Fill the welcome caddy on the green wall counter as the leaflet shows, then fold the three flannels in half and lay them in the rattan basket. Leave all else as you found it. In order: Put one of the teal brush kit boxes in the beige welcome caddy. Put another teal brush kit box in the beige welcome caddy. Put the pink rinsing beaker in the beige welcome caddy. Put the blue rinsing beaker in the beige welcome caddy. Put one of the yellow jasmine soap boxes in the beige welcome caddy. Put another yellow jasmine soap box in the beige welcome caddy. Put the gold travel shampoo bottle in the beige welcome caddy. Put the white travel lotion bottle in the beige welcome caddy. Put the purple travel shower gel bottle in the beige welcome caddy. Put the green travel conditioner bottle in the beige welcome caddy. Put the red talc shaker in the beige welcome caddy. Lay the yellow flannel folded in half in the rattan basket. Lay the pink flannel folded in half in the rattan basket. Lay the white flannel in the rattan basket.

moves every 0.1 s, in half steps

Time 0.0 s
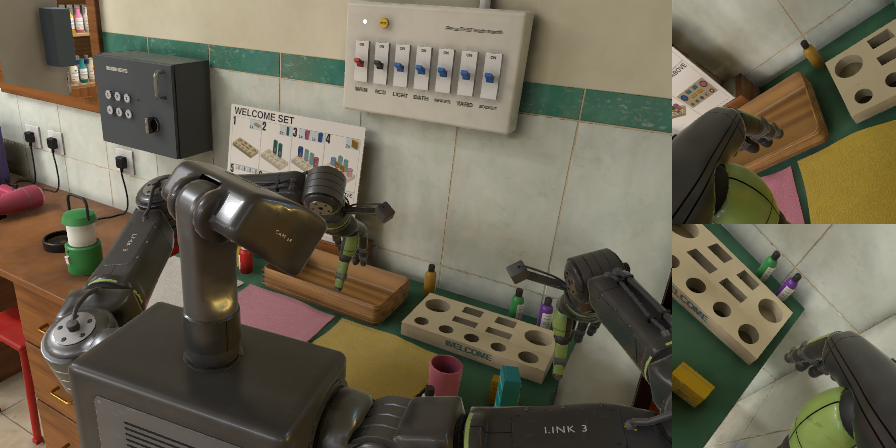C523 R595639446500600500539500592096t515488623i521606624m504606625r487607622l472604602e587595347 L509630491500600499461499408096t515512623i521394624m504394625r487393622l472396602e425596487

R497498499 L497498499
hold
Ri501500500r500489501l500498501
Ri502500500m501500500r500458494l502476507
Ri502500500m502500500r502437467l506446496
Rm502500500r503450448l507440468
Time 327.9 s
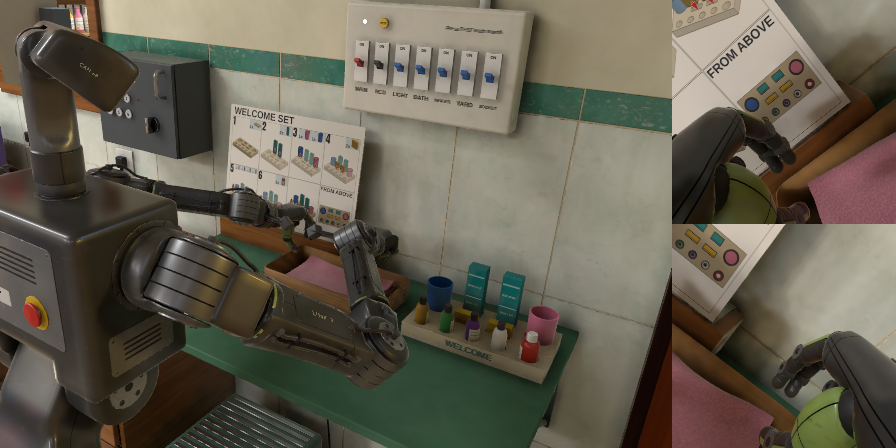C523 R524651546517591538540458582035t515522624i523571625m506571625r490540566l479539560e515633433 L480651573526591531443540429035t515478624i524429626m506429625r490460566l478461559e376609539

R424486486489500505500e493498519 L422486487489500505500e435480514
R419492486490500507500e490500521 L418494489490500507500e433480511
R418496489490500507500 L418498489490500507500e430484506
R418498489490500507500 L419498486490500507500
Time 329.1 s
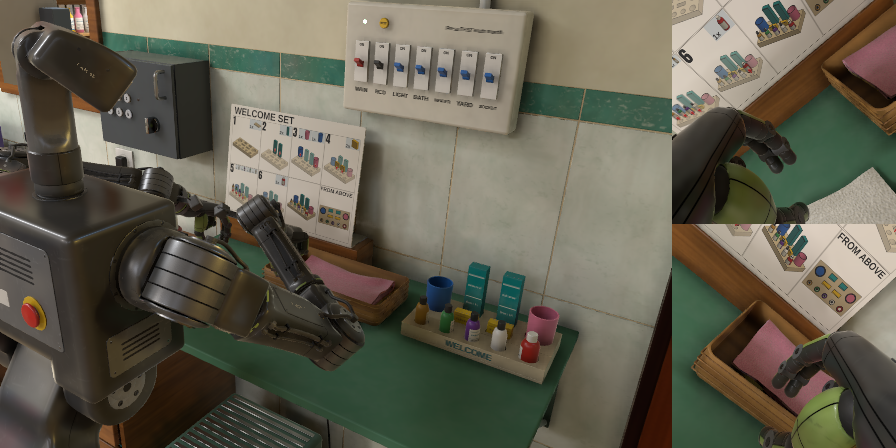C523 R471651539504598517544483588035t515522624i523571625m506571625r490540566l479539560e498638450 L427651565514598511439517423035t515478624i524429626m506429625r490460566l478461559e329599535

R423518496493500504500e459506529 L424518498493500504500
R423522496493500504500 L425520499493500504500
R424520498495500503500 L423522500493500504500
R424520498495498503500 L425522499493500504500
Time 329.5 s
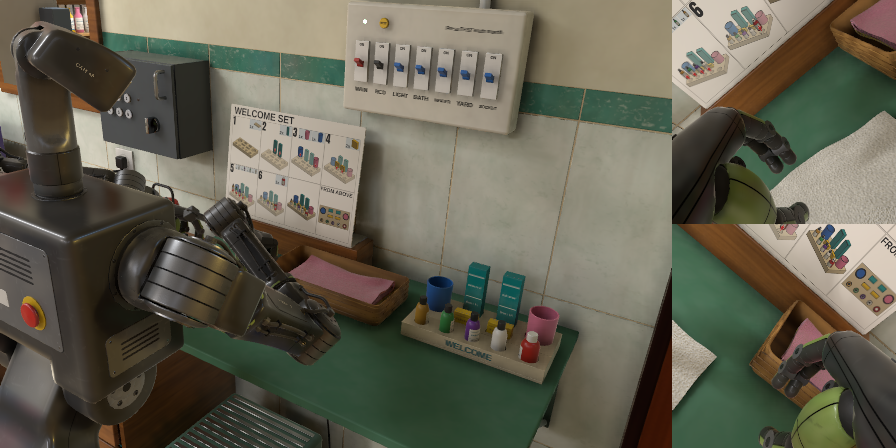C523 R454655538502599512545488589035t515522624i523571625m506571625r490540566l479539560e489640456 L410656566511599505438511422035t515478624i524429626m506429625r490460566l478461559e315597528

R424520498493498504500 L425520499493500504500
R424522498493500504500e458494528 L425520499493500504500
R427522498493500504500e473478532 L428522500495500503500
R436522497495500503500e482472531 L437524499495500503500
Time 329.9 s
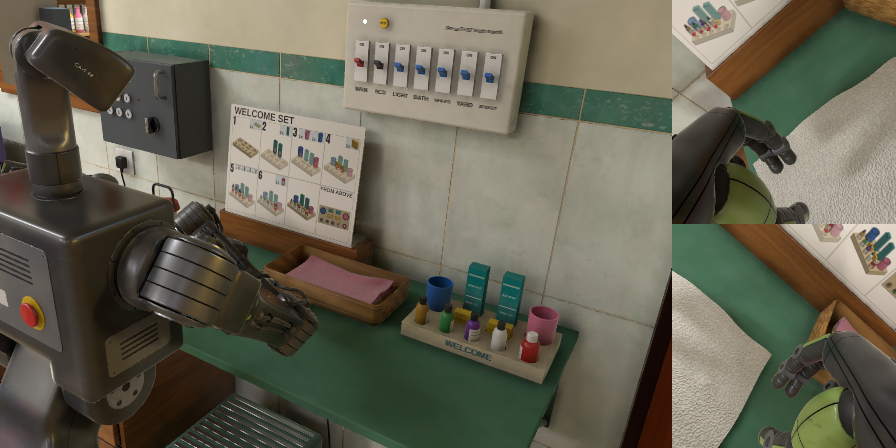C523 R437660538499600507544494589035t515522624i523571625m506571625r490540566l479539560e480639462 L394661566509600501438506422035t515478624i524429626m506429625r490460566l478461559e305595519

R453524498495500503500e488478525 L451526499495500503500
R467526498e492482517 L467526500497500502500
R477526498498500504500e497484514 L478526500498500504500
R483522499498500504500e499482513 L484522498
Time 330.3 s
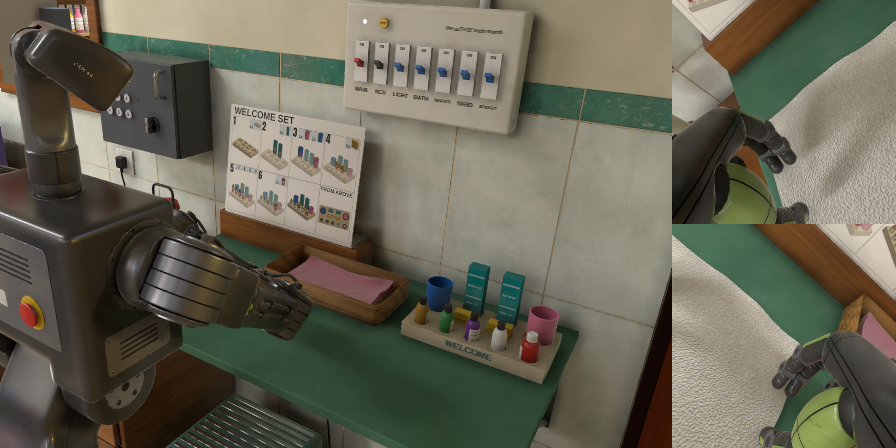C523 R428666538497600505544497590035t515522624i523571625m506571625r490540566l479539560e478635466 L385667566506600498438502422035t515478624i524429626m506429625r490460566l478461559e302594516

R489518498e498486511 L489518498498500501500
R492510498498500501500e498490508 L489510498
R496506498e497494507 L495504496
hold
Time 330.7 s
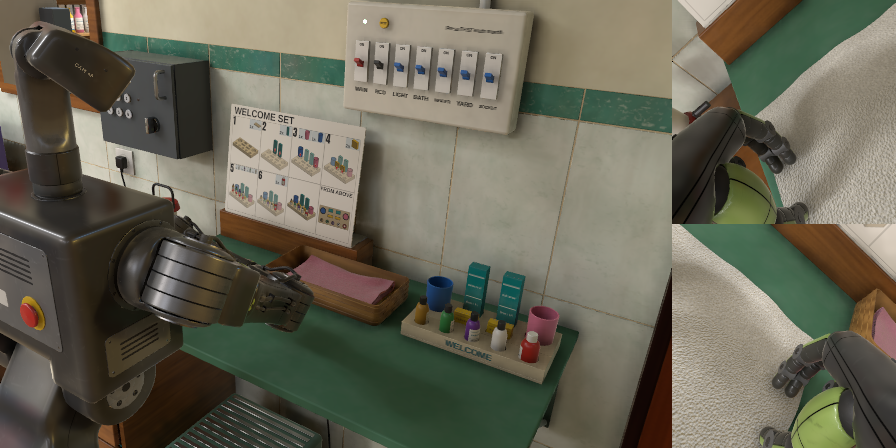C523 R426670538496600503545499590035t515522624i523571625m506571625r490540566l479539560e478633468 L383670566506600497438501422035t515478624i524429626m506429625r490460566l478461559e301595515

hold
L502498499
hold
hold
L502496496
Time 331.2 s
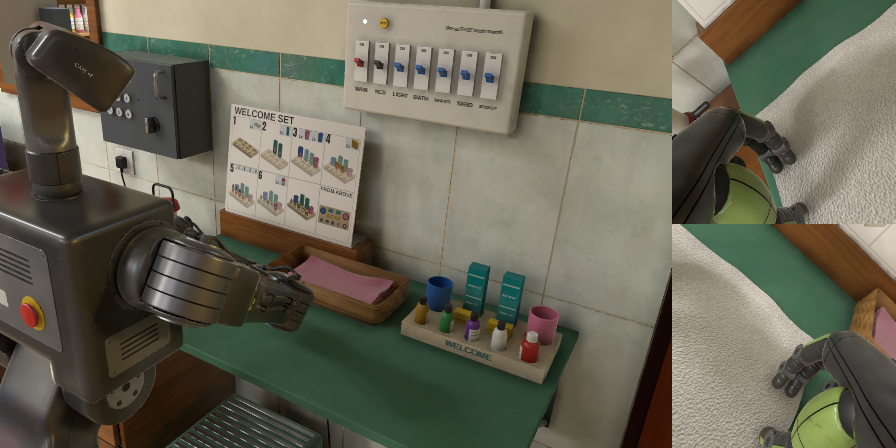C523 R426670538496600503544499590035t515522624i523571625m506571625r490540566l479539560e479633468 L383671566506600497438501422035t515478624i524429626m506429625r490460566l478461559e302595515

R502496496
hold
L502498496
hold
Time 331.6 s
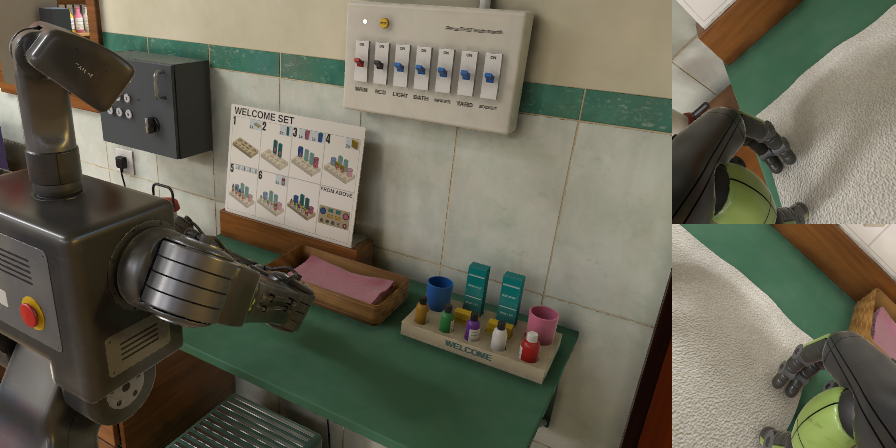C523 R426670538496600503544499590035t515522624i523571625m506571625r490540566l479539560e479633467 L384670566506600497438501422035t515478624i524429626m506429625r490460566l478461559e302595515

hold
R501502497 L501500497
R499506496 L499504496
R499510496 L499508496
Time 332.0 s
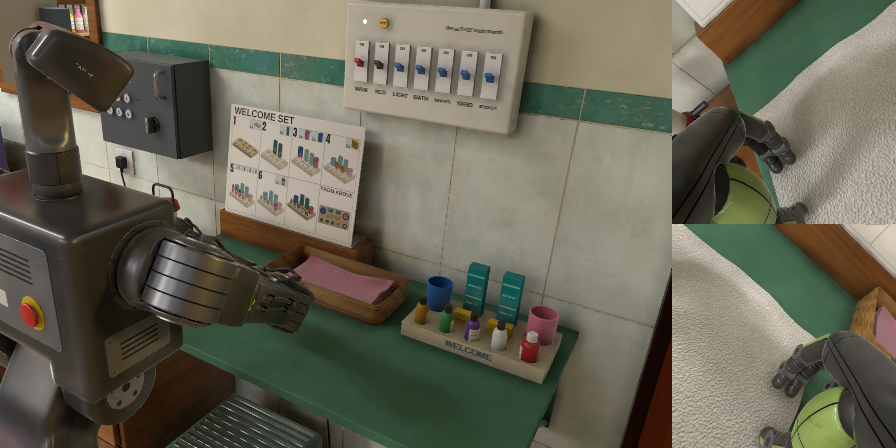C523 R426671538496600503544499590035t515522624i523571625m506571625r490540566l479539560e479633467 L383671566506600497438501422035t515478624i524429626m506429625r490460566l478461559e302595516

R501510497 L501510497
R501510497 L502510496
R501508497t500501500
Lt500499500
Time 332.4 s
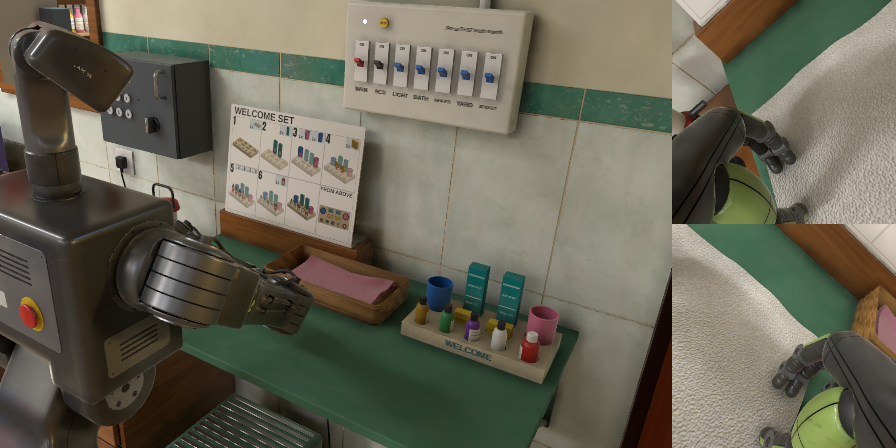C523 R426672538496600504544499590035t515522624i523571625m506571625r490540566l479539560e478634467 L384672566506600498438502422035t515478624i523429625m506429625r490460566l478461559e302595516

L501506497
hold
Lt501499500
Ri501501501 Lm500499500
Rm500501501 Li501500500
hold
R501506497t501505500i500498500m500498500 Lt501495499i500502499m500502500
R501506497498500501500t501513497i499493498m500494498r500500498l500500498 L501504497498500501500t501486498i499507499m500506499r500499498l501499498
Rt502523494i499488497m500489497r500500497 Lt502477494i498511498m500510497r500500497
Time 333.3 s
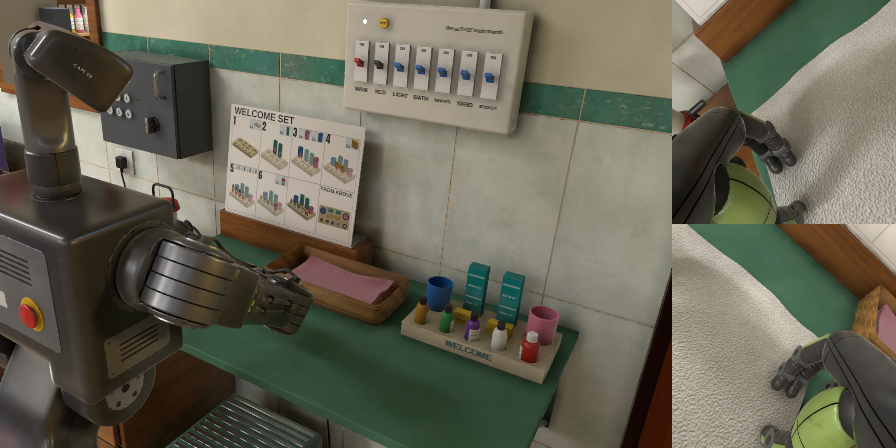C523 R426672538496600503544499590027t515526624i523567625m506569624r490540565l479539559e478634467 L384672566506600497438501422026t515473624i523433625m506431625r490459565l479461558e302595516

R502504499t503529491i498486496m499486495l501500497 Lt503472491i498513497m500513496r500500497l501500497
R501502497i499490497m499488496r500500497 Lt502479492i499511497m499512496r500500497l501500498
R499502496i499492498m500491498r500500497l501501497 L498502494t501489496i499509497r500500497l500500498
Rt501507498i500494499m500495500 Lt500495499i500507498m500505499r500500497l500500498
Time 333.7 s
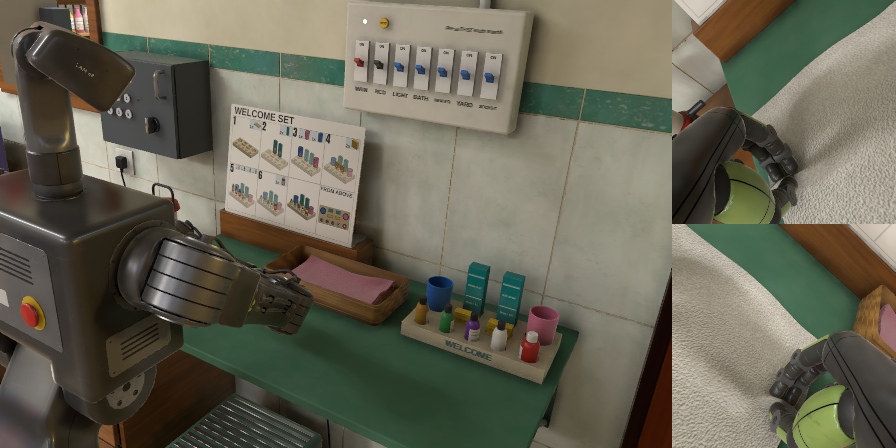C523 R426672538496600503545499590003t517543620i523560623m506560623r490540561l479540555e478634467 L384673566506600497438501422002t516455619i523439624m506439622r490460561l479461555e302596516

Rt500504500i500495500m500496500r500500497l500500498 L498504494t500498500i500506499m500504500r500500497l500500498
R499504496t500501501i500496500m500497500l500500498 Lt500502502i500504500m500503501l500499498
R499506496t499498501i500497500r500501497l500500498 Lt499504502i500503500m500502500r500499497l500499498
Rt499497501m500498500l500501498 L498506494t499505502i500502500m500501500l500499498
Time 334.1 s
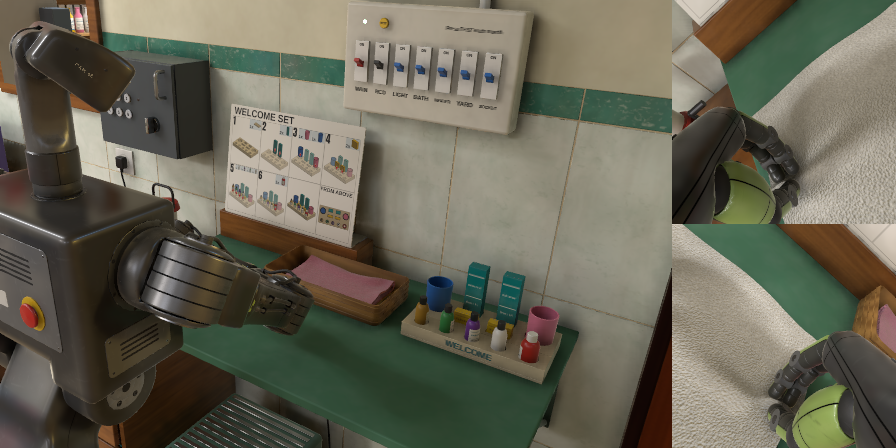C523 R426672538496600504545499589004t517541621i523559624m506560624r490541558l479540553e478634467 L384673566506600497438502422004t517459621i523440624m506440624r490459558l478460553e302596516

R498506494t499496502i500499500m500499501 Lt499505502i500501500m500501500r500499499l500499499
Rt499496502m500500501r500501500l500501500 Lt499504502m500500501r500499501
R498504494t499494502i500501501m500501501r500500502l500500502 Lt499506502i500499501m500499501r500500503l501501502
Rt499494502i500502501r500499506l501499505 Lt499504502i500498501r500501508l501502508
R498506494t499494502m500501501r500499505l500499504 Lt500499500i500501500m500501500r500501506l501501505
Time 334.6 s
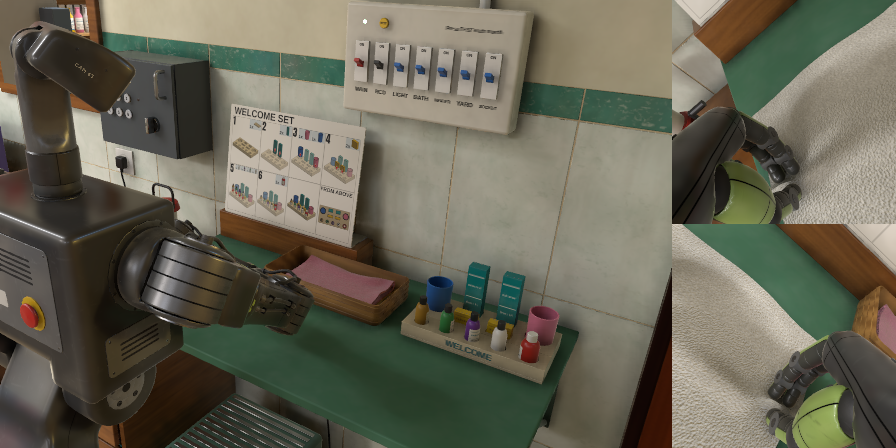C523 R426672538496600503545499589008t516537623i523560625m506560624r490541560l478540554e478634467 L384673566506600497438502422007t516462623i523440625m506440624r490459561l479460555e302596516

Rt499500500i500499499r500500506l500499505 Lt501490497i499505499m500505499r500500501l500500501
Rt500509497i500495498m500496498r500500501l500500501 L498506494t502482493i499510497m500509497r500500497
Rt501517494i499491497m500492497r500501498l501501498 Lt502480491i498511496m500511496l500500498
R499504496t502519492i498490497m500491496r500500497 Lt502483492r500500497l501499498
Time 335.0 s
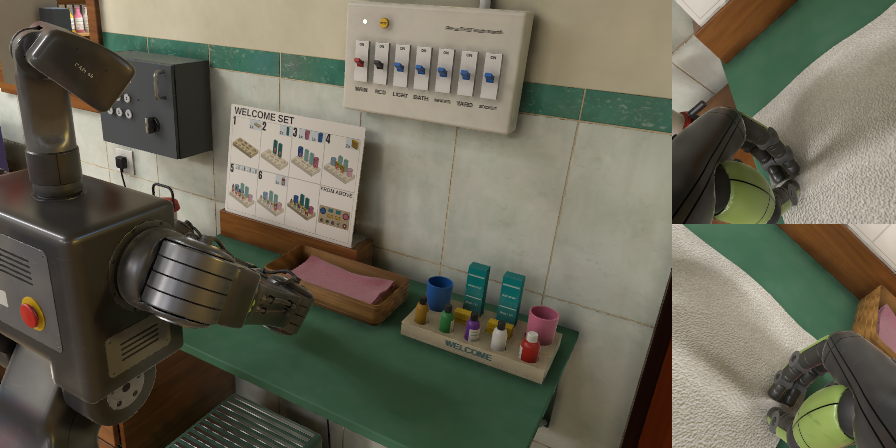C523 R426672538496600503545499590004t516540622i523558624m506560624r490541563l479540557e478634467 L384672566506600497438502422002t516458622i523441625m506441624r490460561l479460556e302596516

Rt502520491i498489496m499490496r500500497 Lt502481492i498512496m499510496l501499498
R499504496t502521491i498488496m499490496r500500497l500500498 Lt502481491m499510496r500500497l500499498
Rm499490496l500500498 Lt502480491m499511496r500499497l500500498
Rm499489496r500501497l500500498 Li499513495l500500498
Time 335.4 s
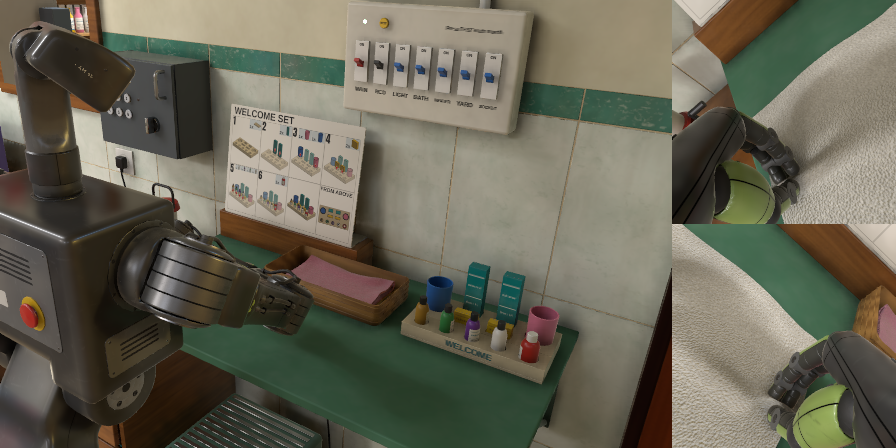C523 R426672538496600503544499590003t516541623i523558625m506558624r490541560l479540554e478634467 L384672566506600497438502422001t516457622i523441625m506441624r490459558l479459553e302596516

Rt502522490i498487495l500501498 L497506495m499512495l500499498
R499506496r500501498l500501498 Lt502480490i498514495r499499499
Rm500489495r499501498
Lr500499499
Rr499501499l500500499 Lt502479490r500499499
R499502496r500501499 L497502495
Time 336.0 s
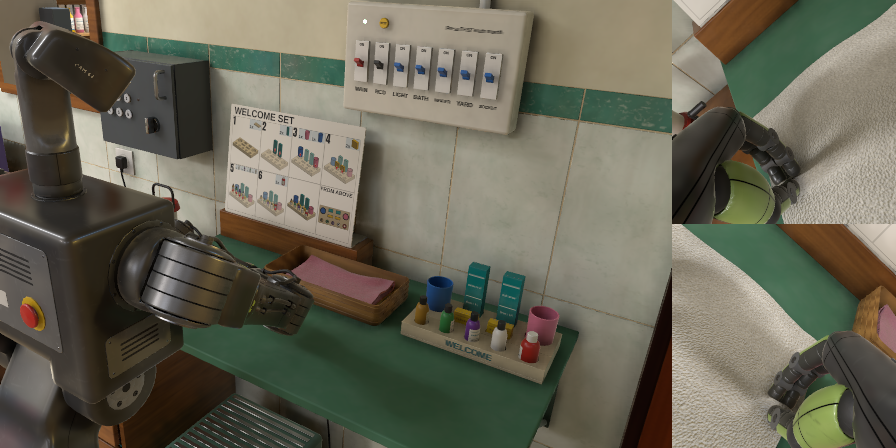C523 R426672538496600503544499590003t516541623i523558625m506558624r490542556l478542551e478634467 L384672566506600497438502422001t516457622i523442625m506442624r490458556l478458551e302596516

R499494496e503488505 L497494495
R499484496e508476512 L497484495
R501474494m499489495e511466517 L499474496
R502464496e513458520 L502462496
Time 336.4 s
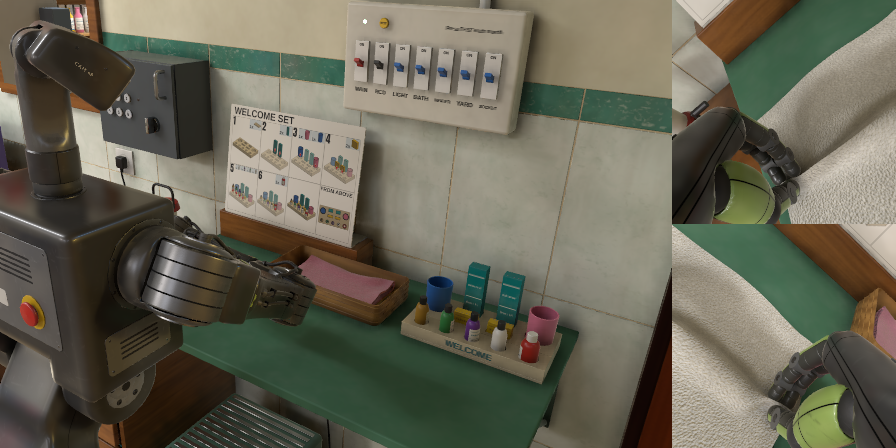C523 R426669538496600503544499590002t516541623i523558625m506557624r490543556l478541551e480630469 L383670566505600497438501422001t516458622i523442625m506442624r490457556l478458551e302595515

R502456496e513452523 L502454496
R501454497e510450522 L501454497
R502454499i498486495e509448521 L501456497m500512494
R502454499e508448519 L502454499
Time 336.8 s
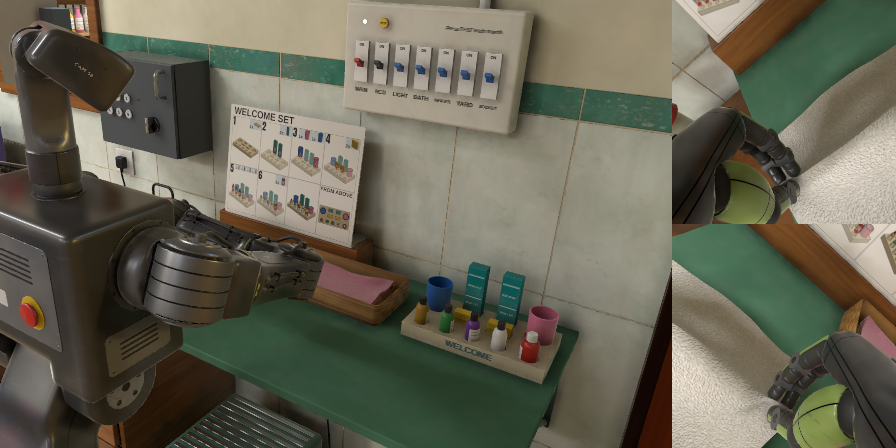C523 R426660538496600503545499590002t516541623i523558625m506557624r490543556l478541551e483619473 L384660566505600497438501422001t516458622i523442625m506442624r490457556l478458551e300593513

R501454497t502523489e507446517 L502454499
R501454497m499489495e505444516 L502454496
R502454496e503450512 L502454496
R509456496e510448508 L507456496
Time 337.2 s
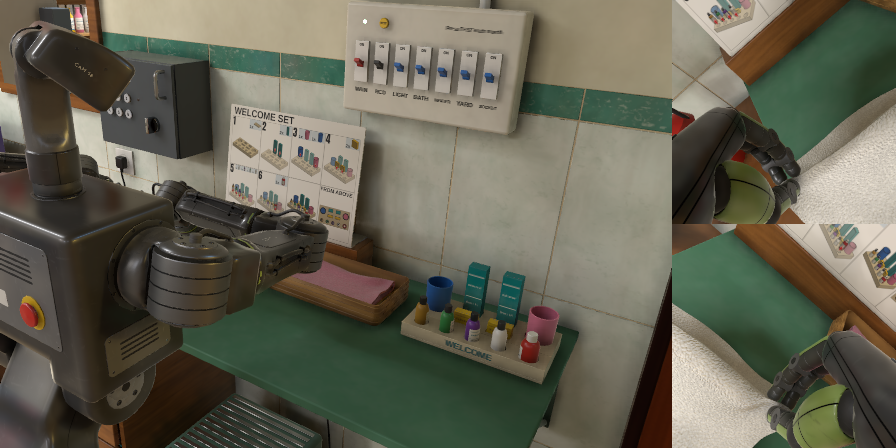C523 R426650538496600503545499590002t516540623i523557625m506557624r490543556l478541551e485607476 L384651566505600497438501422001t516458622i523442625m506442624r490457556l478458551e299591512

R518458495e514454503 L517458493
R529462490e523470495 L530462487
R541466485502500499500e534478487 L539468484500498500500
R552476480 L551478479
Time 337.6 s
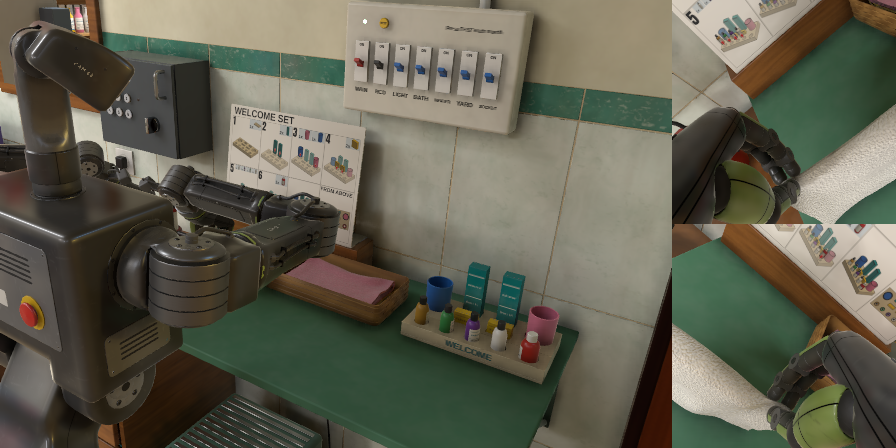C523 R432643537496600503545499590002t516540623i523557625m506557624r490543556l478541551e491600475 L389643564505600497438501421001t516458622i523442625m506442624r490457556l478458551e301592515

R558484476 L559484473503500501500
R563490472 L565490471
R564496470502500499500 L567496470
R566498469 L567498470502500499500e548502540
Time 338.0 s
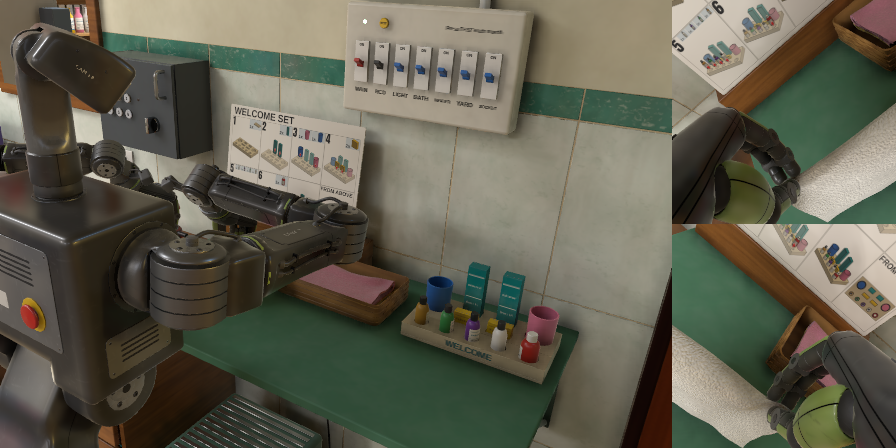C523 R446640531497600505545497589002t516540623i523557625m506557624r490543556l478541551e503599467 L403641558505600498438501421001t516458622i523442625m506442624r490457556l478458551e310593524

R567498468 L566498469e553498540
R567498468 L567496468e557502539
R567498468e545508449 L567496468502500499500
R566496469502500499500 L568496469
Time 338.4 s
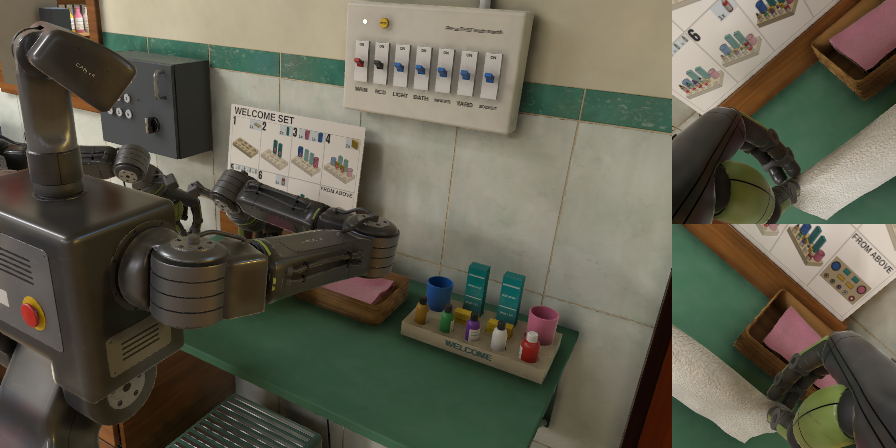C523 R461640525497600505545497589002t516540623i523557625m506557624r490543556l478541551e514600456 L418641552506600499438502421001t516458622i523442625m506442624r490457556l478458551e322593532

R566498469 L567498470
R567496470502500499500 L567496470502500499500
R568498469 L567498468
R566498469 L567498468502500499500
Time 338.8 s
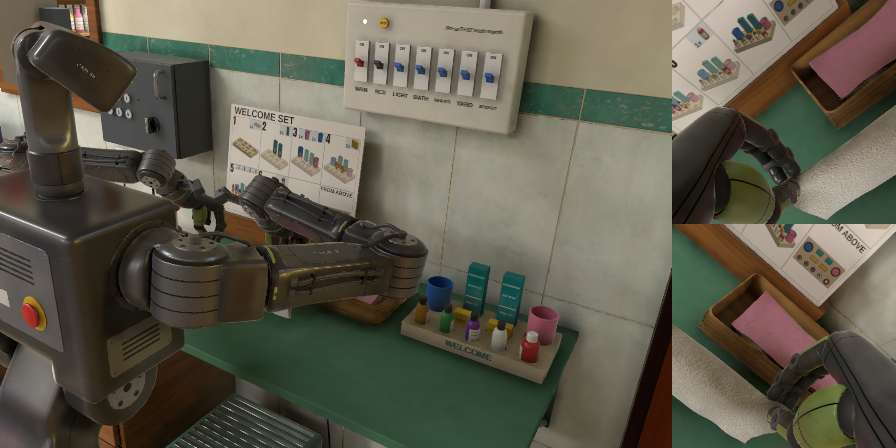C523 R475640519498600506545496589002t516540623i523557625m506557624r490543556l478541551e523601443 L433641546506600499438503421001t516458622i523442625m506442624r490457556l478458551e338595539

R564498470502500499500 L565498471e574500518
R564498474 L563498475502500499500
R561498479502500499500 L561498479503500498500
R558498483503500498500e516494448 L560500482503500498500
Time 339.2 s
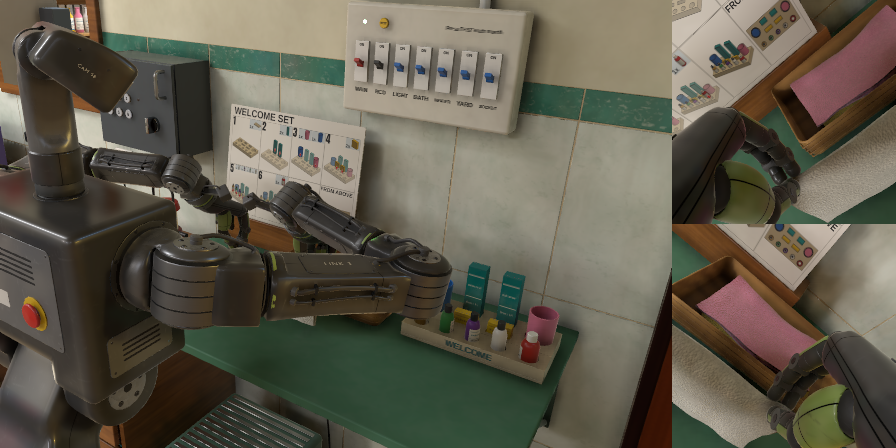C523 R490640514498600507544495589002t516540623i523557625m506557624r490543556l478541551e529601429 L447641541507600500438505421001t516458622i523442625m506442624r490457556l478458551e353596542

R558500486e514488452 L556500487503500498500
R554500488503500498500 L553498489
R547498488 L547498488502500499500
R538498489 L538498489503500498500
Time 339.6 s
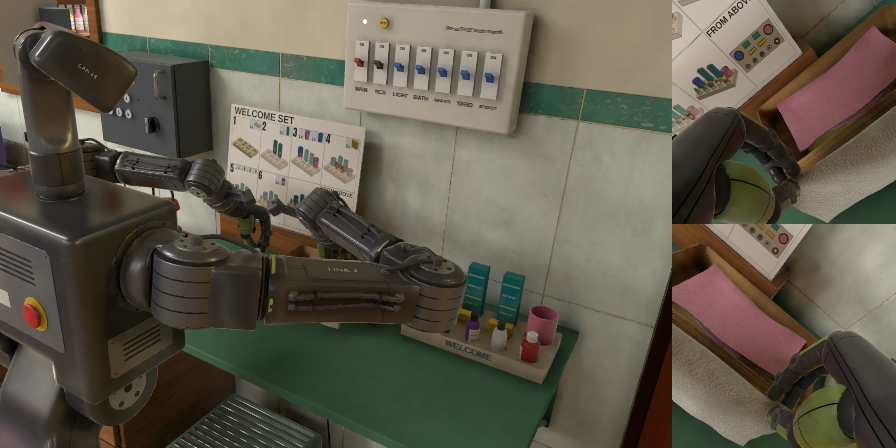C523 R502641511500600509544492589002t516540623i523557625m506557624r490543556l478541551e532599419 L459641538508600502438506421001t516458622i523442625m506442624r490457556l478458551e366597542

R526498492502500499500 L527500494
R517498496 L515500497
L503498498
hold
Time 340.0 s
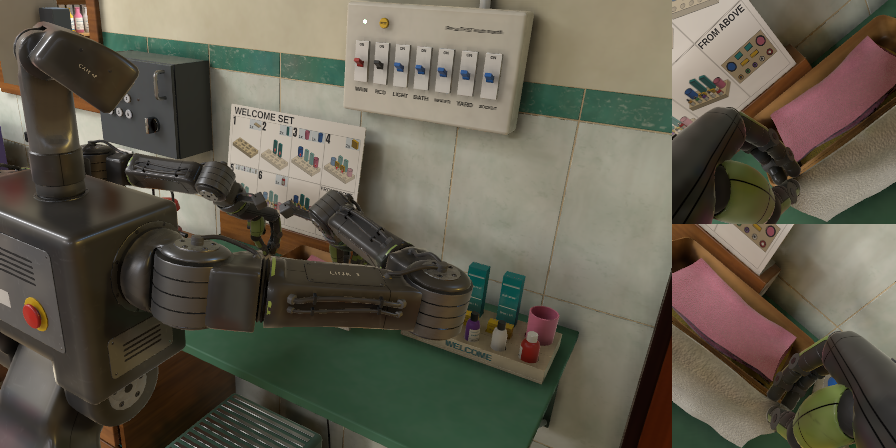C523 R507641510500600510544491589002t516540623i523557625m506557624r490543556l478541551e533599416 L464642537508600503439507421001t516457622i523442625m506442624r490457556l478458551e370597542

hold
hold
hold
hold
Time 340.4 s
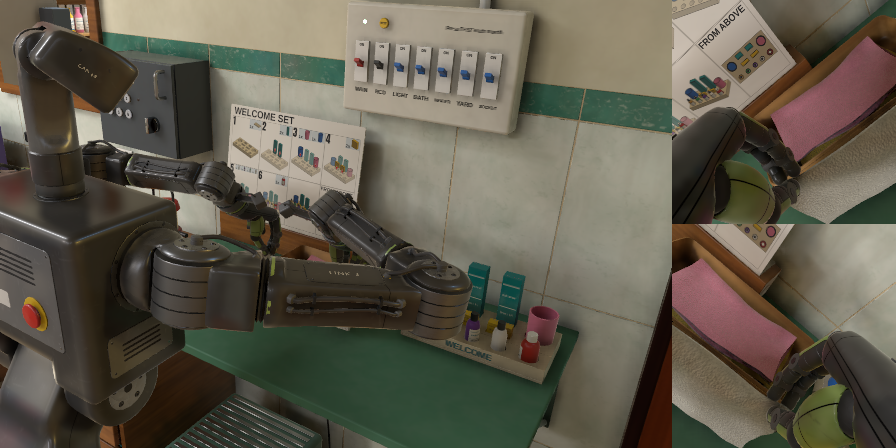C523 R506641510500600510544491589002t516540623i523557625m506557624r490543556l478541551e532599416 L463642537508600503439507421001t516457622i523442625m506442624r490457556l478458551e370597542

R496498501 L496498501
hold
hold
hold
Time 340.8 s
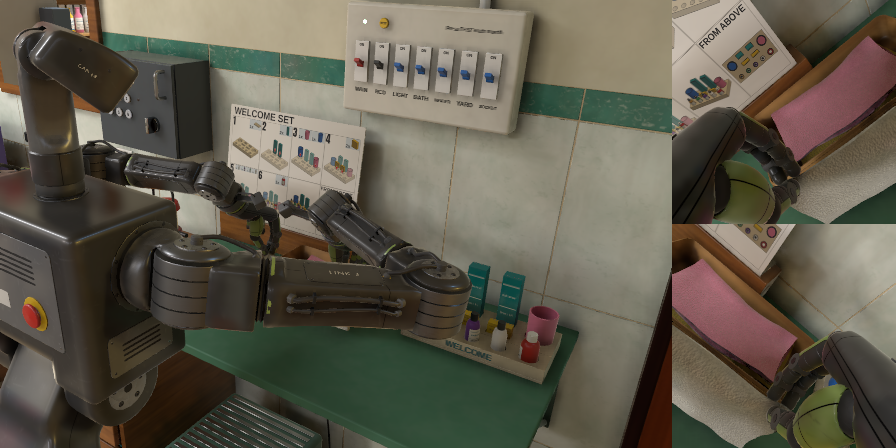C523 R506641511500600510544491589002t516540623i523557625m506557624r490543556l478541551e532599416 L463642538508600503438507422001t516457622i523442625m506442624r490457556l478458551e370597542

hold
hold
R502498506502500499500 L502498506
R505498516 L504498514502500499500
R511498524503500498500 L510498522503500498500e504496499
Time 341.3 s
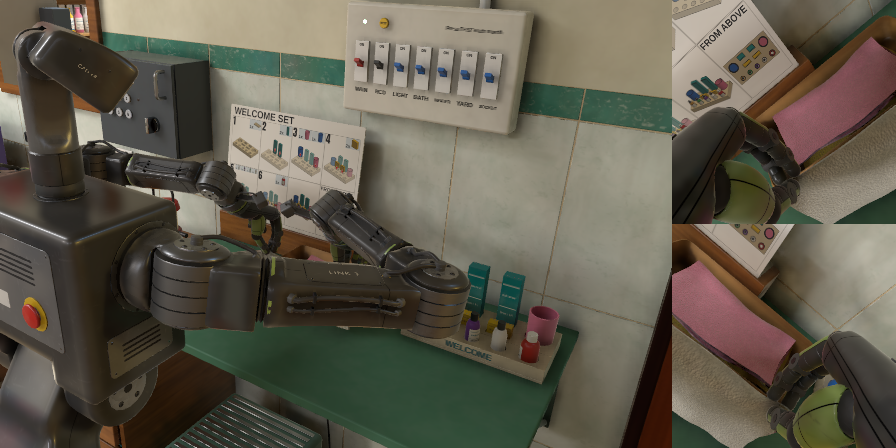C523 R507641513500599510544490589002t516540623i523557625m506557624r490543556l478541551e532599417 L464642540509600504439508422001t516457622i523442625m506442624r490457556l478458551e370598542

R515498531505500497500 L517498529505502497500e509494499
R520500537507500496500 L522498536507502496500
R523500542507500496500 L521498539507500496500
R522500541507500496500 L521500539508500494500
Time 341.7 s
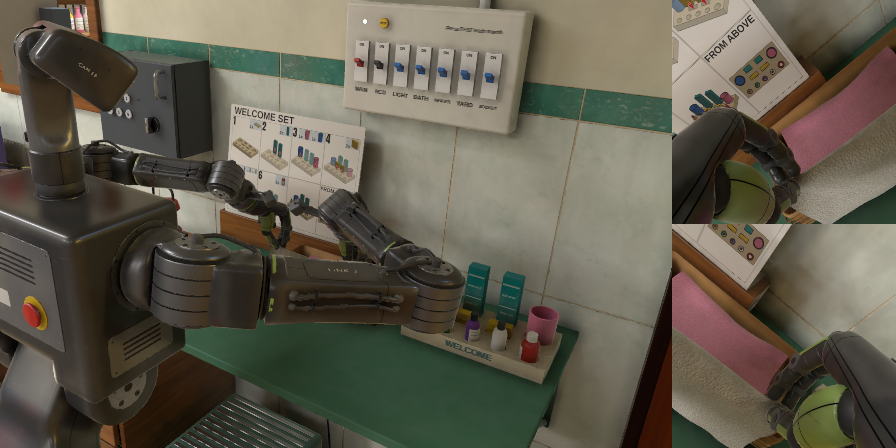C523 R512641522503599515544486589002t516540623i523557625m506557624r490543556l478541551e531600421 L469642548511599508438513422001t516457622i523442625m506442625r490457556l478458551e372597542

R521502539508500494500 L521502539507500493500
R520506537510500493500 L520506534508500494500
R519510533510500493500 L519508533510500493500
R518512531510500493500 L518512531512500492500
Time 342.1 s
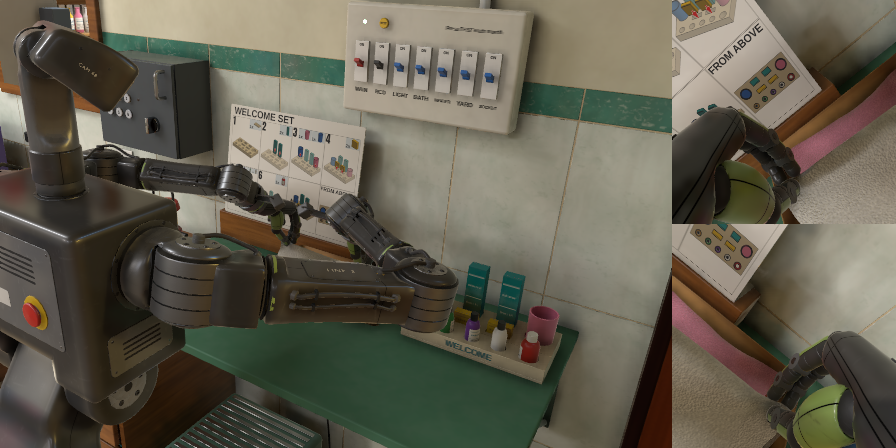C523 R517644530507598521543478588002t516541623i523558625m506557625r490543556l478541551e530603425 L475644557516598514439521424000t516457622i523442625m506442625r490457556l478458551e374599541

R519512533512500492500 L518512531512500492500e512510497
R518512531512500492500 L517514529512500492500e512510497
R516514528510500493500m500488494e494508516 L517514529510500493500
R517516525510500493500 L515518526508500494500
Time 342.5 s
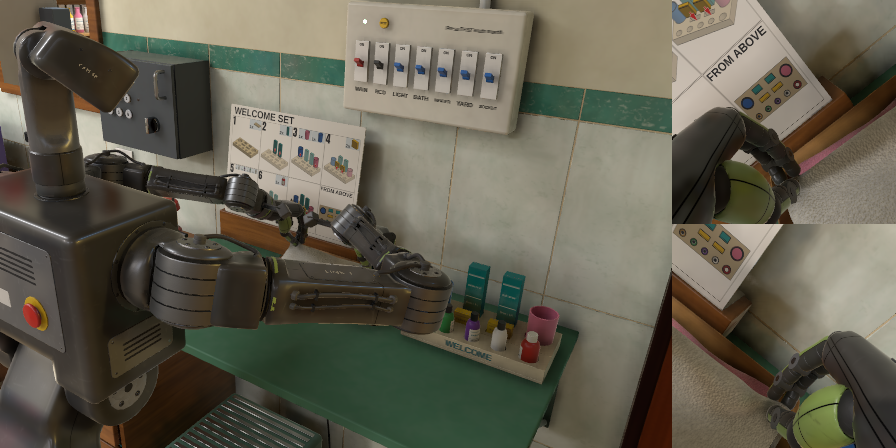C523 R522647537512595528541469586002t516541623i523558625m507557625r490543556l478541551e529606428 L479647564520595522440530426000t516457622i523442625m506442625r490457556l478458551e377602540

R514518524510500493500m499488494 L514518524510500493500
R513522523508502494500t502523489 L513520523509500492500
R513520520508502494500 L512522521507500493500
R512520521508500494500 L512522521508500494500
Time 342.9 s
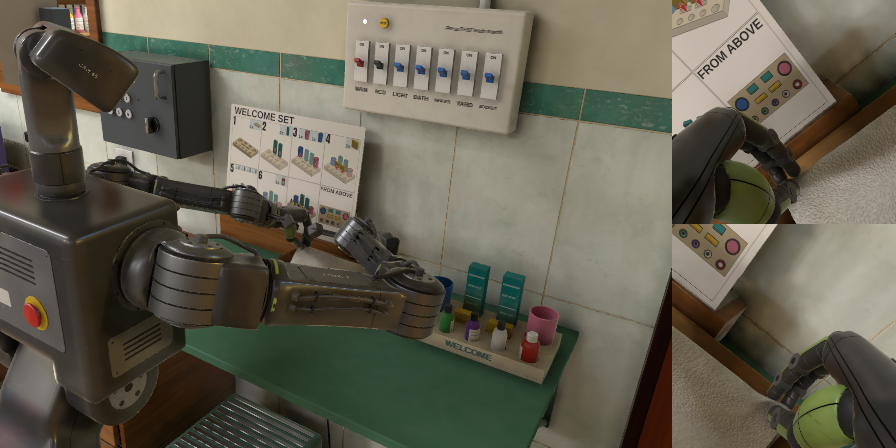C523 R526652543516593534541462583002t516541623i523558625m506557625r490543556l478541551e527609431 L483653569525593528442537428000t516457622i523442625m506442625r490457556l478458551e379606539

R512520521508500494500 L510520519508500494500
R511520517508500494500 L509518518508500494500
R508520516507500496500 L509520518507500496500
R507518514505500497500 L508520516505500497500
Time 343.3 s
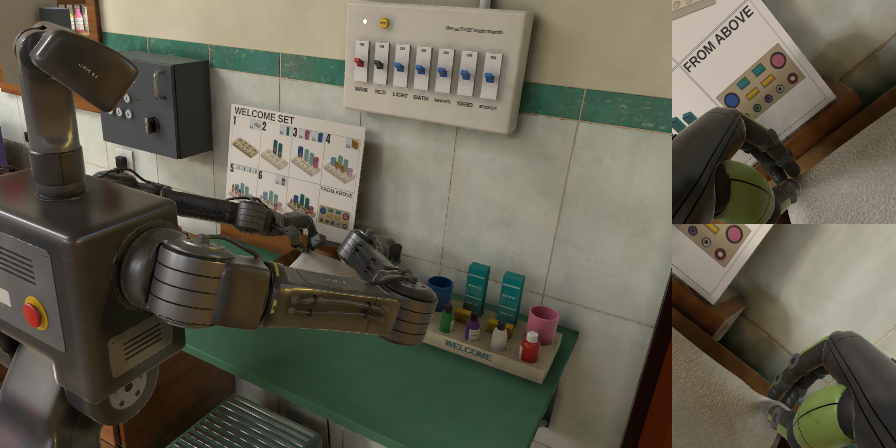C523 R528657547519590538539457581002t516541623i523558625m506557625r490543556l478541551e525614433 L486657574528591532443542430000t516457622i523442625m506442625r490457556l478458551e381610538

R509518513505500497500 L507518514505500497500
R508516512505500497500 L505518511505500497500
R505516511505500497500 L504514509505500497500
R503510508505500497500 L503510508
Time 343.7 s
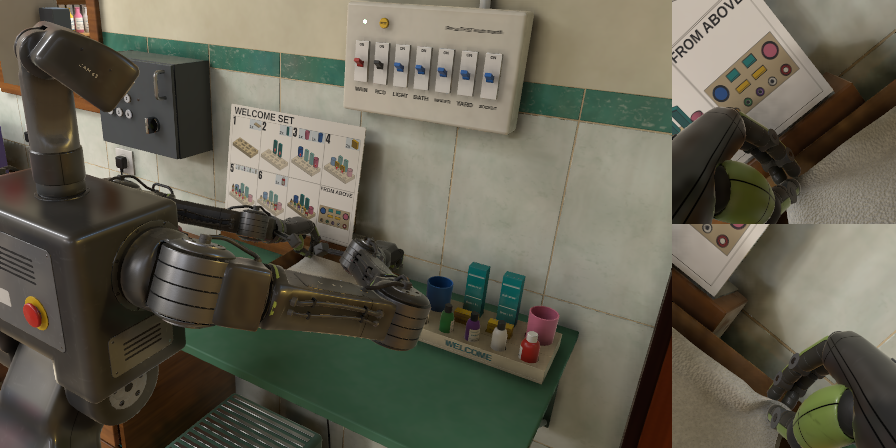C523 R530661550521589542538454580002t516541623i523558625m506558625r490543556l478541551e523617435 L487661576529589535444546431000t516457622i523442625m506442625r490457556l478458551e383614536

R501506504 L502506506503498498500
R501502502 L501502502e508498497
hold
hold
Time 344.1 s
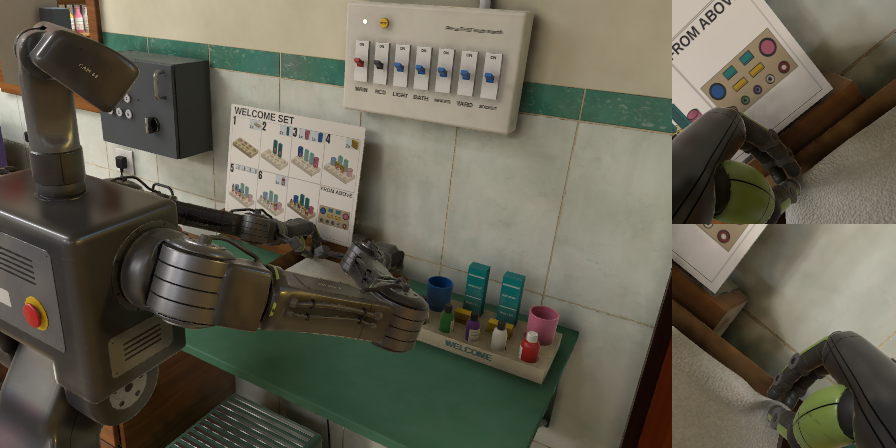C523 R531662551521588542538453580002t516541623i523558625m506558625r490543556l478541551e522619435 L488662577530588536445547431000t516457622i523442625m506442625r490457556l478458551e384614536

hold
R496496498t502523490 L496496498
R495494496t501515494i499490496m500492496r500499502l500499501 L495494496t501487494i499508497m499508496r500501502l500501501
R497488495t500501500i500499499m500500499r500498507l501498506 L495488496t500501500i500500499m500501499r500502506l500501503
R497480495t499490502i500504500m500505500r500498506l501498505 L495482496t499512502i501494500m500495500l501503506
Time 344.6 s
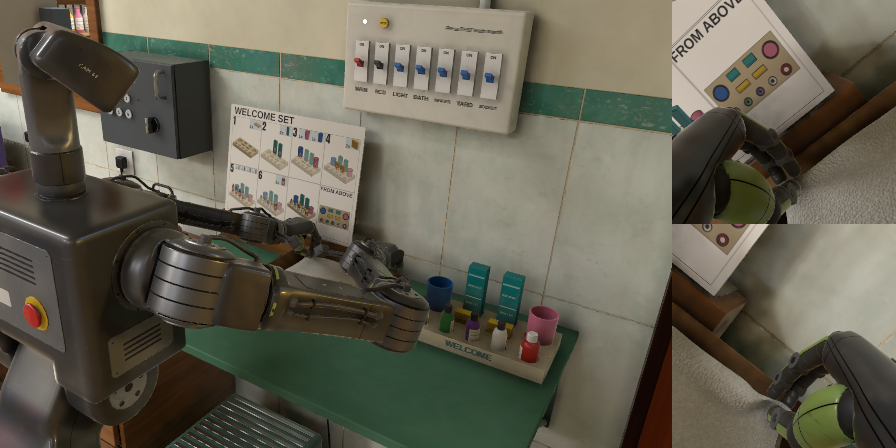C523 R531660550521588542538453580004t516540623i524559625m506559625r490541560l478540554e522618435 L487661577530588536445547431002t516459622i523442625m506441625r490459560l478460553e383614536

R494472494498500501500t499485502i500508500m500509500 L496472493498502501500t499516503i501491501m500492501l501502507
R493468493497500502500t499487501i500507500m500506500r500500502l500500502 L494466492497502502500t499514502r500500502
R492470488497500502500t500489500i500509500m500508500r500500502e510472501 L492468491497500502500t500511500i500492500m500492500r500500502
R491472487497500502500t500496500i500504500m500504500r500500502l500500502e509476496 L488474489495500503500t500504500i500497500m500496500r500500502
